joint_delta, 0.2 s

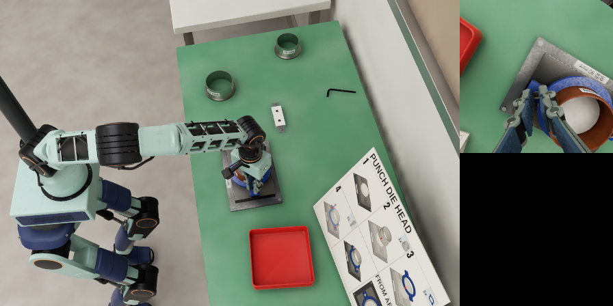R joints 34 50 47 94 -43 55 -22, 562 -22 66, 0 0 -100, -77 64 0, 11. Torso joints 339. Base. Camera 561 -768 1446, -4 53 -85, 100 -5 -8

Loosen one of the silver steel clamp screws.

R535531559503442527244496 T501 B500500500
